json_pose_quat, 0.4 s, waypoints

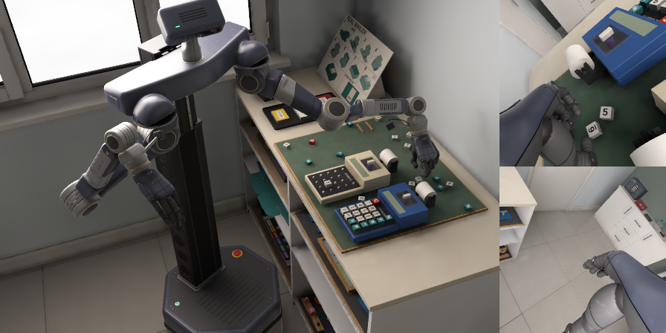R 276 -364 320, 1 0 -100, 100 1 1, 96, tips 15 -12 123, 21 106 124, 4 106 125, -13 107 122, -28 104 102. L 586 502 51, -1 -1 -100, -86 50 0, 19, tips 17 -23 106, 17 -71 108, 6 -43 74, -10 -40 66, -21 -39 59. Base. Camera 1314 -1035 1406, -56 55 -62, 73 68 -7
{"right": {"position": [0.276, -0.364, 0.320], "rotation": [0.002, 0.705, 0.709, 0.002], "gripper": 0.096, "thumb": [0.015, -0.012, 0.123], "index": [0.021, 0.106, 0.124], "middle": [0.004, 0.106, 0.125], "ring": [-0.013, 0.107, 0.122], "little": [-0.028, 0.104, 0.102]}, "left": {"position": [0.586, 0.502, 0.051], "rotation": [0.005, 0.498, -0.867, 0.000], "gripper": 0.019, "thumb": [0.017, -0.023, 0.106], "index": [0.017, -0.071, 0.108], "middle": [0.006, -0.043, 0.074], "ring": [-0.010, -0.040, 0.066], "little": [-0.021, -0.039, 0.059]}, "base": [0.000, 0.000, 0.000]}

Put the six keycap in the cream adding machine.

{"right": {"position": [0.276, -0.365, 0.320], "rotation": [-0.001, 0.707, 0.707, 0.000]}, "left": {"position": [0.590, 0.500, 0.031], "rotation": [-0.001, 0.499, -0.867, 0.002], "gripper": 0.020, "little": [-0.022, -0.039, 0.059]}, "base": [0.000, 0.000, -0.001]}
